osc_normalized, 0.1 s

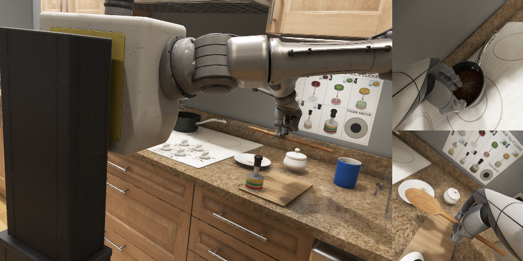R 530 -299 172, 0 0 -100, 98 -21 0, 0, tips 18 39 122, 19 61 124, 7 49 68, -11 47 60. L 861 334 131, 0 0 -100, -94 35 0, 31, tips 15 -27 134, 25 -74 135, 6 -75 135, -11 -75 132. Base. Camera -506 -530 424, 85 46 -25, 49 -86 10

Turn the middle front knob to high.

[0.000, 0.000, 0.000, 0.000, 0.000, 0.000, 1.00, 0.000, 0.000, 0.000, 0.000, 0.000, 0.000, 0.000, 0.000, 0.000, 0.000, 0.000, 0.000, 0.000, 0.000, 0.000, 0.000, 0.000, 0.000, 0.39, 0.000, 0.000, 0.000, 0.000, 0.000, 0.000, 0.000, 0.000, 0.000, 0.000, 0.000, 0.000, 0.000, 0.000, 0.000]
